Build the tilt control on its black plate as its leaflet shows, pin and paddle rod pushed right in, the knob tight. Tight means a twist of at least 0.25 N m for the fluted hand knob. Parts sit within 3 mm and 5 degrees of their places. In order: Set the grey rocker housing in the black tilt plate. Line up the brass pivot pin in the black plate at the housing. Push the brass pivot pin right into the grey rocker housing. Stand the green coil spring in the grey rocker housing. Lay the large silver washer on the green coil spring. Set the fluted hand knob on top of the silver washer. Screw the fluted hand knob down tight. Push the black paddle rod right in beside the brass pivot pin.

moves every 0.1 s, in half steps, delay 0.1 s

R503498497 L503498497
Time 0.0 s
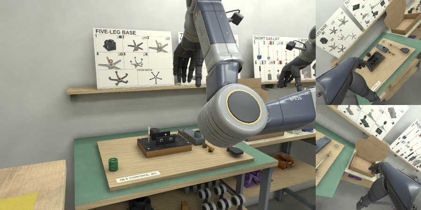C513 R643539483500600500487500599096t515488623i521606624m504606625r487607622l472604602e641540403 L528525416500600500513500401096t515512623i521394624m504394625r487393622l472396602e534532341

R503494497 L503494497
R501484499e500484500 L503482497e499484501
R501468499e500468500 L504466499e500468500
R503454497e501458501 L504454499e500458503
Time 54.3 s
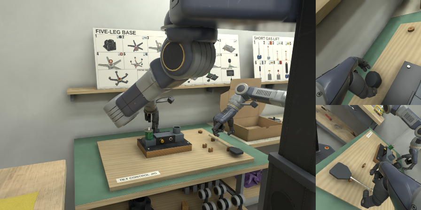C513 R579600493501600500407500464031t516515607i516578607m506544574r490541566l479540559e652553448 L497600521500600500491500400061t515491625i524415625m506416625r490460566l479461560e472550419

L500506498
Lt500496500i500505500m500505500
Lt500501500i500505501m500505500
Li500501501m501500500
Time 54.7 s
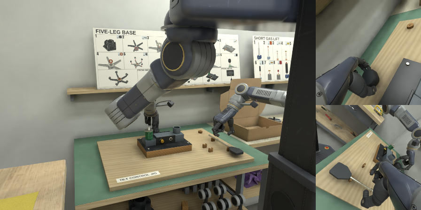C513 R579600493501600500407500464031t516515607i516578607m506544574r490541566l479540559e652553448 L497604521500600500491500400050t515486625i524421625m506421625r490460566l479461560e473551419

Lt500495499i499501500m500501499
Lt501488499i499502499m500502499r500500497l501499498
Lt501485498i499505499m500506499
Lt501488499r500500497l501500497
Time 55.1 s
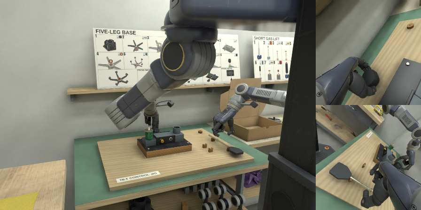C513 R579600493501600500407500464031t516515607i516578607m506544574r490541566l479540559e652553448 L497604521500600500491500400049t515486624i524422625m506421625r490460565l479461559e473551419

Lt500488498i499508499m500508498r500500497l500500497
hold
Lr500500497l500500498
Lt501487498m500507499r500500497l501499498
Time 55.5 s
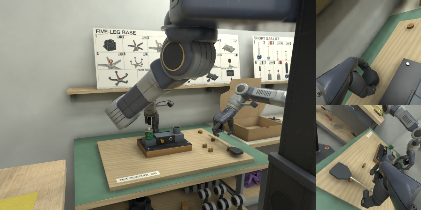C513 R579600493501600500407500464031t516515607i516578607m506544574r490541566l479540559e652553448 L497604521500600500491500400047t515485624i524423625m506422625r490460561l479461555e473551419

L500494498
L501480496r500499497l500499498e491488504
L500458494
L499432489
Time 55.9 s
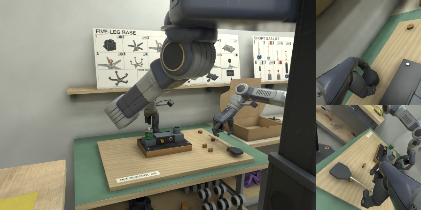C513 R579600493501600500407500464031t516515607i516578607m506544574r490541566l479540559e652553448 L497602521500600500491500400047t515485624i524423625m506422625r490460559l479460553e472550419

R500498498 L500412485i500506499r500499499l500499498
L498404475500490500500
L494406459500478502500e473472491
L491422438498460500500t500487499r499499499
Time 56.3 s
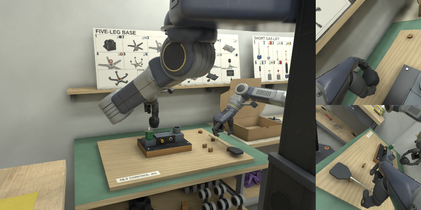C513 R579600493501600500407500464031t516515607i516578607m506544574r490541566l479540559e652553448 L496584518500600500494500400047t515485624i524423625m506422625r490459557l478459551e468546418

L490440419498442500500
L488464404500428500500
L487482399500420500500e501520480
L487492406498422500500
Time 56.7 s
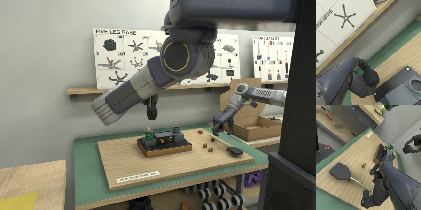C513 R579600493501600500407500464031t516515607i516578607m506544574r490541566l479540559e652553448 L494571501500600501534501406047t515485625i524423625m506422625r490458556l478458551e464546412

L488496418498430501500
L493510447498444501500
L499522473498458500500
L501518490498476500500
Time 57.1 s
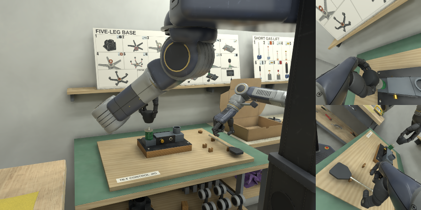C513 R579600493501600500407500464031t516515607i516578607m506544574r490541566l479540559e652554449 L491571484500600501577501436047t515485625i524423625m506422625r490458556l478458551e466551410

L501506496498492501500
hold
hold
Ri500501501
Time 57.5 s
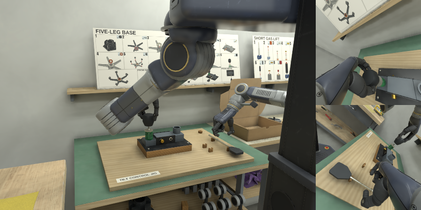C513 R579600493501600500407500464031t516515607i516578607m506544574r490541566l479540559e652553449 L491573483500600500583500444047t515485625i524423625m506422625r490458556l478458551e468552411

Rt501499503i500504506m500500504
Rt504492512i501512515m499502521
Rt500483516i504522516m498522542 Lt502486498r500499500
Rt499477512i505522509m499555545
Rt499481504i505510503m501554529
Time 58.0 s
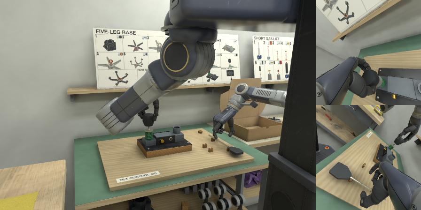C513 R579600493501600500407500464047t518507619i517592622m505546596r490541566l479540559e652554449 L491573483500600500583500444047t515485625i524423625m506422625r490458556l478458551e468552411

Rt500489500i505502501m502541509
Rt499496500i503502500m501518500
Rt498498500
Rt499504501i501498501m500498500
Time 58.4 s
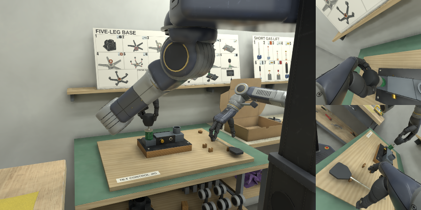C513 R579600493501600500407500464096t516488623i523604625m506603625r490541566l479540559e652554449 L491573483500600500583500444047t515485625i524423625m506422625r490457556l478458551e468552411

Rt500515501i500490500m500488500 L500502498
R500500498t500513501i500489500 L503508497
Rt500512501i500490500m500488500 L503510497
R500500498i500489500m500488500 L500508498e499498498
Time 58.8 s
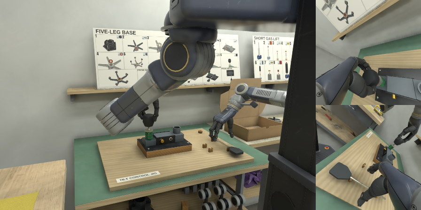C513 R579600493501600500407500464082t515498625i523594626m506595625r490541566l479540559e652554449 L491574483500600500583500444047t515485625i524423625m506422625r490457556l478458551e469553411

Rt500503498i500488500m500488500 L500510498e499498498
Rt500507499i500490500m500488500 L500512498
Rt500510500i500489500m500488500 L500510498
Rt500511500i500488500m500488500 L500506498
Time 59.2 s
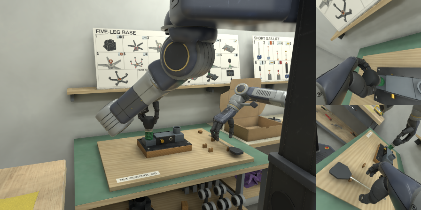C513 R579600493501600500407500464060t515506624i523582626m506581625r490541566l479540559e652553448 L491577483500600500583500444047t515485625i524423625m506422625r490457556l478458551e469553410

Rt500511500i500488500m500488500 L500504498
Rt500510500i500494500m500495500
Rt500510500i500494500m500495500
Ri500498500m500499500
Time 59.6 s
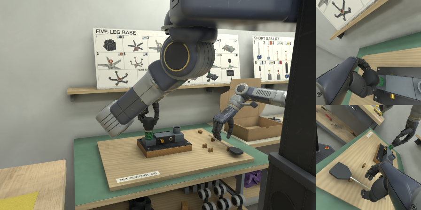C513 R579600493501600500407500464034t515519625i523569626m506568625r490541566l479540559e652553448 L491578483500600500583500444047t515485624i524423625m506422625r490457556l478458551e469554409

Rt500503499i500495499m500495499 Lt500487498i499506500
Rt500503500i500499500m500499500
Rt500502500i500498500m500499500 L500500498500526500500t501478496i499510499m500512497l500500501
Rt500507499i500497499m500498499r500500499l500500499 L500500498500572500500t502468492i498516497m500517495e465494437
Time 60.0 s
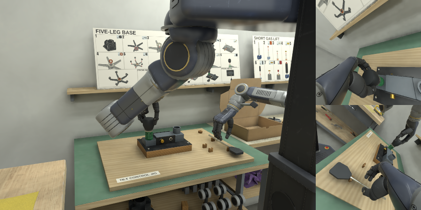C513 R579600493501600500407500464024t515525624i523564625m506564625r490541566l479540559e652553449 L491578483500600500583500444047t515485624i524423625m506422625r490457556l478458551e469554409

Rt500501500i500499500m500499500r500500501l500499500 L500500498500604500500t502467491
Rt500501500i500501500m500501500 L500500498500612500500t503465491i498517497m500518495e456478414
L500500498500610498500
L500500498500602498500l500500499
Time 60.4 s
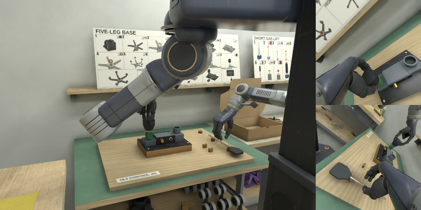C513 R579600493501600500407500464020t515529624i523563625m506564625r490541566l479539559e652553448 L491578483499600499529499404046t515484624i524424625m506423625r490457556l478458551e460551394

L502500499502598499500
L502500499502598499500
L500500498500598498500
L502500499500600500500
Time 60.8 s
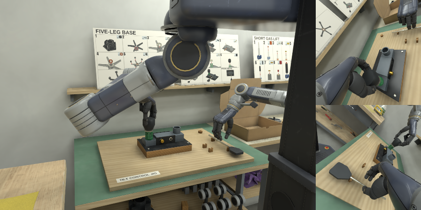C513 R579600493501600500407500464021t515529624i523565625m506565625r490541566l479539559e652553449 L491578483500600500455500411046t515485625i524424626m507424625r490457556l478458551e455544389

L502500499500606500500
L502500499500612498500e508462591
L502500499500616498500
L502500499500616500500t501482497i499508499m500509498
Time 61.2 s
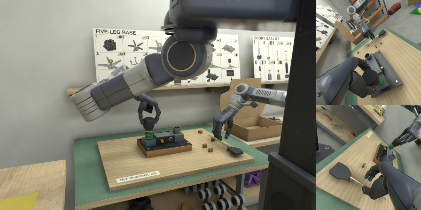C513 R579600493501600500407500464021t515529624i523565625m506565625r490541566l479539559e652553449 L491578483500600500405500470046t515485625i524424626m507424625r490457556l478458551e455537403

L503500497500616500500t499500500i500501500m500501500e542450610
L503500497498590500500t500502500i500499500m500499500
L502498499498544500500t500502500i500497500m500497500
Lt499502500i500496500m500496500
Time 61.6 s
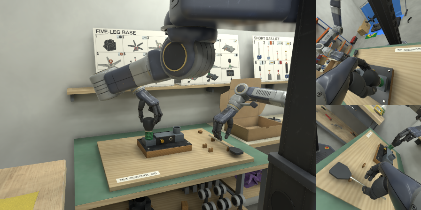C513 R579600493501600500407500464021t515529624i523565625m506565625r490541566l479539559e652553449 L491578483501600500412500547049t516487625i524423626m507423625r490457556l478458551e462528424

Lt499505500i500493500m500493500r500501502l500501501
Lt498504500i500495500m500496500r500500504l501502505
Lt499502500r500501505l501501504
L502500499501492502500i500498500m500498500r500501503l501502504
